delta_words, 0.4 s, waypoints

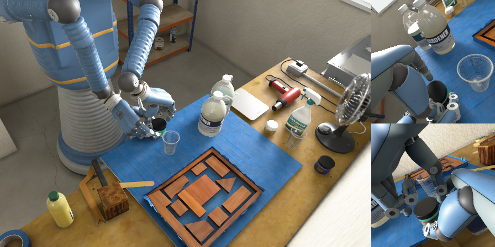R -33 1049 914, 80 58 13, 21 -7 -97, 38, tips 27 31 198, 26 117 200, 11 72 101, -19 69 90. L -17 1002 918, 0 100 0, -82 0 -58, 51, tips 27 -23 198, 26 -128 200, 11 -70 120, -18 -64 106. Camera 1090, 8 74 67, 99 -11 0

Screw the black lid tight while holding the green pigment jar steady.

R right 0 tipaway 0 close 15t502538491i506465491m500500501r500499500 L left 1 down 7 tipaway 0 close 23t500489500i501513500m500500500r500500500
